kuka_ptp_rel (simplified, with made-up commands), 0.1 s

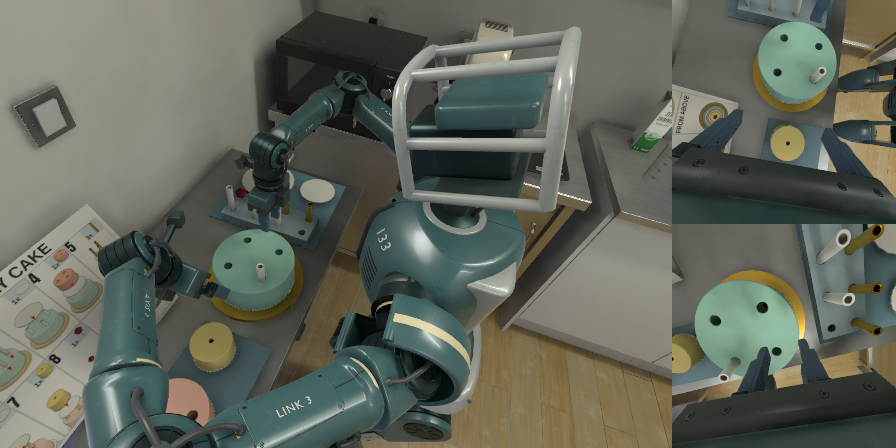R joints 101 32 -95 111 -82 87 83, 401 -87 990, 2 0 -100, -7 -100 0, 40. L joints 124 50 -124 106 -49 60 126, 439 152 1032, -2 -46 -89, -100 6 -1, 110. Torso joints 386. Base. Camera 116 460 1642, 15 -67 -73, -94 -32 10

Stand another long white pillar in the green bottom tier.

R: PTP_REL {A1 -0.20, A2 3.03, A3 -0.20, A4 -0.13, A5 -0.34, A6 0.39, A7 -3.14}
